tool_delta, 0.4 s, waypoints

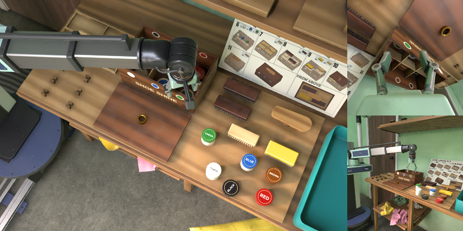R 0 1087 501, -1 100 5, -97 0 -26, 66. Base. Camera 1236, -2 93 36, 100 2 0

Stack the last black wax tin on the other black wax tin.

R669460499499494498500
